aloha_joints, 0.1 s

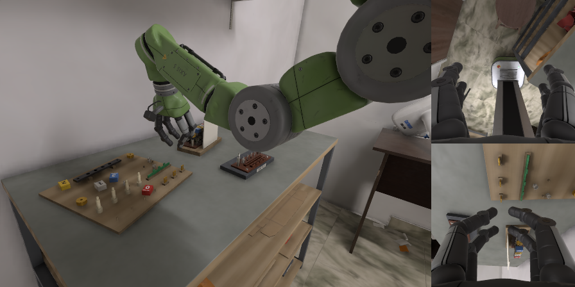R joints 34 -16 58 71 111 137 105, 382 -489 117, -9 -29 -95, 96 -28 0, 17, tips 18 -16 146, 18 16 146, -18 16 147, -18 -16 147. L joints -18 -23 87 53 110 159 -142, 452 79 190, 0 0 -100, 0 -100 0, 126, tips 18 74 147, 18 -74 147, -18 -74 147, -18 74 147. Torso joints 807. Base. Camera 190 102 357, 13 -92 -37, -99 -16 6
[-0.309, -0.409, 1.526, 0.921, 1.923, 2.777, -2.480, 1.00, 0.018, 0.074, 0.147, 0.018, -0.074, 0.147, -0.018, -0.074, 0.147, -0.018, 0.074, 0.147, 0.594, -0.274, 1.007, 1.245, 1.937, 2.383, 1.827, 0.13, 0.018, -0.016, 0.146, 0.018, 0.016, 0.146, -0.018, 0.016, 0.147, -0.018, -0.016, 0.147, 0.807, 0.000, 0.000, 0.000]

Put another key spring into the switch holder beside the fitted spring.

[-0.308, -0.408, 1.531, 0.916, 1.921, 2.780, -2.482, 1.00, 0.018, 0.074, 0.147, 0.018, -0.074, 0.147, -0.018, -0.074, 0.147, -0.018, 0.074, 0.147, 0.446, -0.180, 0.953, 1.168, 1.958, 2.358, 1.922, 0.13, 0.018, -0.016, 0.146, 0.018, 0.017, 0.146, -0.018, 0.016, 0.147, -0.018, -0.016, 0.147, 0.805, 0.000, 0.000, 0.000]
